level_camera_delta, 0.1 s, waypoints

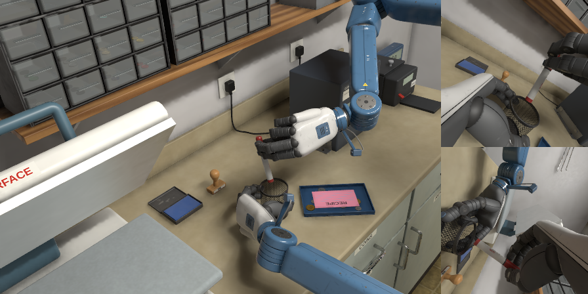R 65 641 979, -85 31 42, -48 -16 -86, 14, tips 21 48 176, 34 84 177, 9 83 178, -15 61 79, -31 60 72. L 79 799 944, 49 37 79, 85 0 -53, 74, tips 22 -18 176, 34 -112 178, 9 -114 178, -15 -61 80, -31 -59 72. Camera 861, -5 54 84, 100 9 0

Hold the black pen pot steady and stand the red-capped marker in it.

R508549492500500500486t500510497i499496499m499495497r500500500l501499501 L499500500500500500486t500487499i499507499m500507499r500500500l501501501
